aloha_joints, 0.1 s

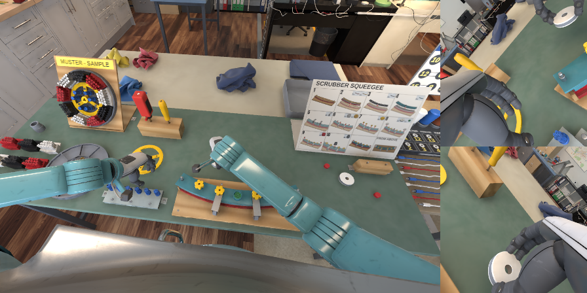R joints 30 -1 -57 86 -2 -74 43, 436 68 115, 1 -1 -100, 96 29 1, 45, tips 15 16 124, 24 75 125, 6 77 125. L joints 14 74 -55 129 13 -48 65, 331 293 128, 0 0 -100, -98 18 0, 38, tips 15 -20 124, 23 -73 125, 7 -73 125. Torso joints 475. Base. Camera 96 10 682, 57 8 -82, 14 -99 0
[0.236, 1.296, -0.961, 2.244, 0.230, -0.831, 1.127, 0.40, 0.015, -0.020, 0.124, 0.023, -0.073, 0.125, 0.007, -0.073, 0.125, 0.523, -0.023, -1.002, 1.496, -0.039, -1.295, 0.752, 0.47, 0.015, 0.016, 0.124, 0.024, 0.075, 0.125, 0.006, 0.077, 0.125, 0.475, 0.000, 0.000, 0.000]

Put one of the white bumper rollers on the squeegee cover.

[0.236, 1.295, -0.962, 2.242, 0.229, -0.830, 1.127, 0.40, 0.015, -0.020, 0.124, 0.023, -0.073, 0.125, 0.007, -0.073, 0.125, 0.624, -0.035, -1.176, 1.471, 0.110, -1.238, 0.748, 0.32, 0.016, 0.038, 0.120, 0.023, 0.063, 0.123, 0.006, 0.065, 0.122, 0.476, 0.000, 0.000, 0.000]
